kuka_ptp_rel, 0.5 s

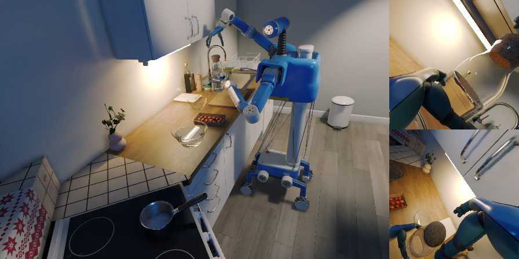R joints 123 30 -58 69 -88 91 -137, 512 135 464, 0 0 -100, 87 50 0, 94, tips 15 -7 124, 21 102 126, 4 102 125. L joints 6 58 -12 138 24 -27 131, 514 131 219, 34 -94 2, -94 -34 6, 96, tips 8 9 123, 20 -108 123, 2 -101 125. Torso joints 621. Base. Camera -226 1833 825, 44 -74 -50, -88 -45 -11

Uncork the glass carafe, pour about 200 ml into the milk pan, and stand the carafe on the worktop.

R: PTP_REL {A1 0.03, A2 0.14, A3 0.06, A4 0.25, A5 0.07, A6 0.09, A7 0.15}
R: GRIP(94.2)
L: PTP_REL {A1 -0.25, A2 -0.01, A3 0.10, A4 0.18, A5 -0.09, A6 0.00, A7 0.02}
L: GRIP(83.3)
